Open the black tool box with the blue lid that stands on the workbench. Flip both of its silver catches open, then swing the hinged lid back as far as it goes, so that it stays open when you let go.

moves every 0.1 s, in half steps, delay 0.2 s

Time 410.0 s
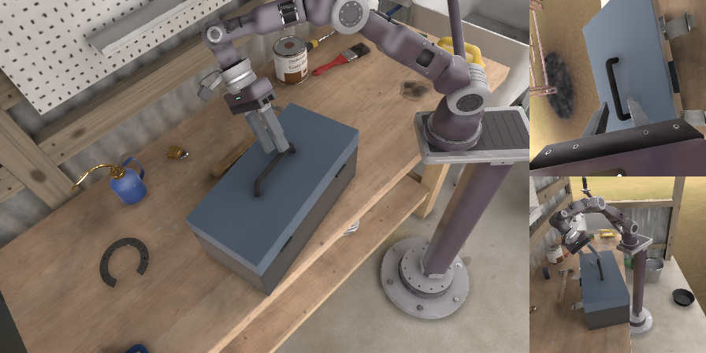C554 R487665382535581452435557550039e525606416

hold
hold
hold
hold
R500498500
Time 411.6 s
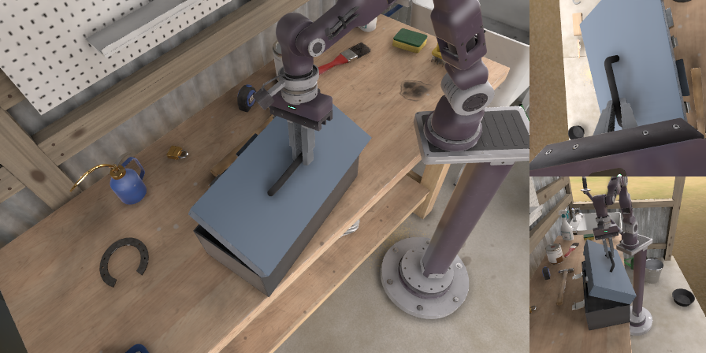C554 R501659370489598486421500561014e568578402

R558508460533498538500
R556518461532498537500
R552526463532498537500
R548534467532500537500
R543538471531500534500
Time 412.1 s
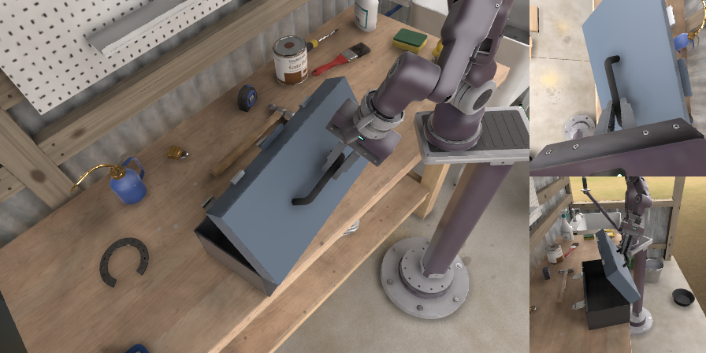C554 R513658361456589511428458556014e580576399

R536540476528500532500e454530415
R528540479525500529500e447540411
R521536484521500525500e449544415
R515532489517500520514e458544426
R507522495511502512500e469534450
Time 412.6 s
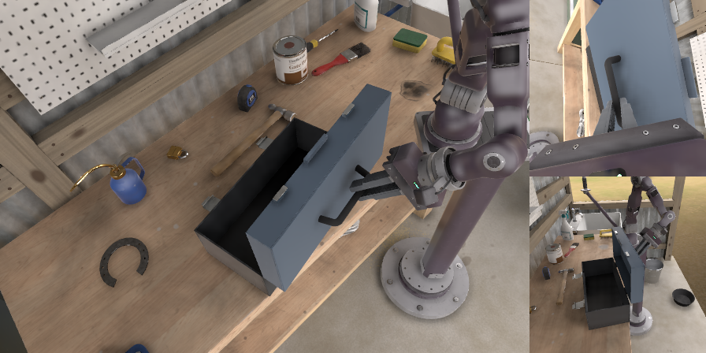C554 R524666353430565530448425540014e573581381

R501516498506502505500e476522472
hold
hold
hold
hold
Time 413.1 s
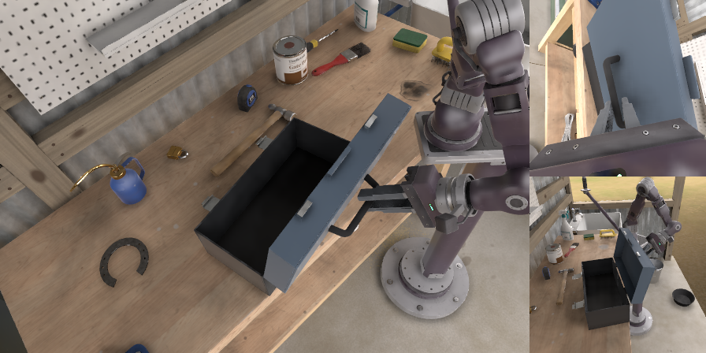C554 R526670351423553536457416533027e566588370

hold
hold
R523484488e498502499
R549464476500500497500e499500502
R571446468496500489500e509490511
R581438463493500484540e524482521
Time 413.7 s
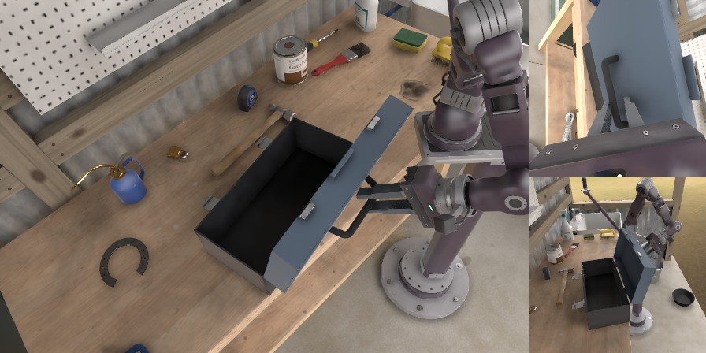C554 R529668350424554536456416533028e566588370

R583432460491500479540e523482519
R578434463491500479540e515490513
R563444472493502484540
R544460479496502489540
R523478488498500493540
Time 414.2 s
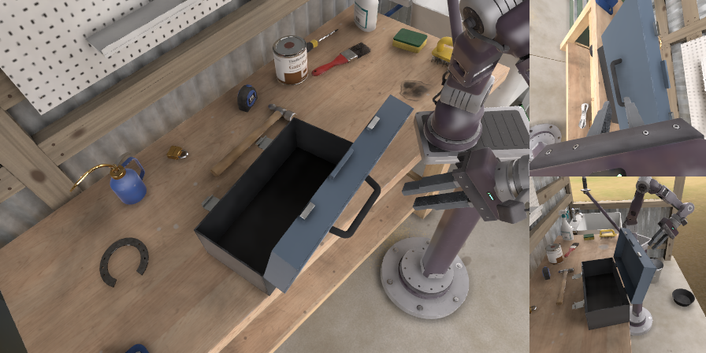C554 R549652341433567531444426538028e571585374

R509492495500500497540
R503500500500500500531
hold
R500500500
hold
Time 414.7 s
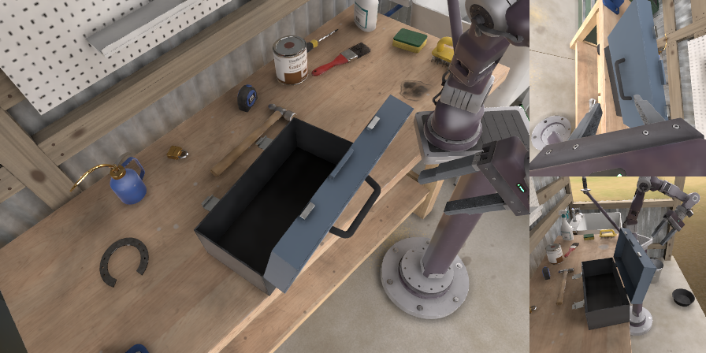C554 R553649339436570531442429540068e572584374

hold
hold
hold
hold
hold
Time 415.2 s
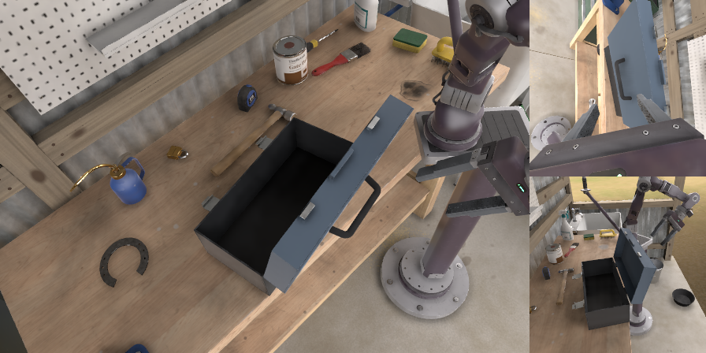C554 R553649339436570531442429540080e572584374

hold
hold
hold
hold
hold
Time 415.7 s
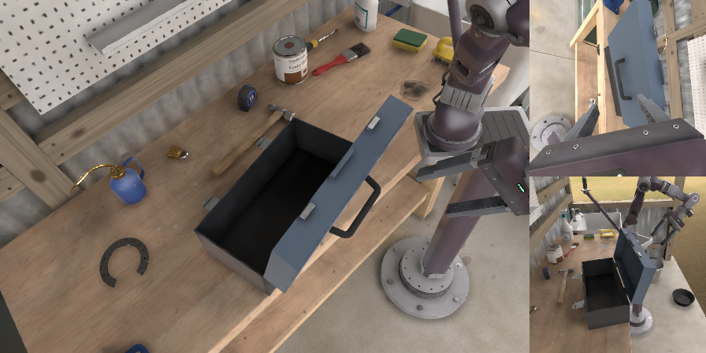C554 R553649339436570531442429540080e572584374

done
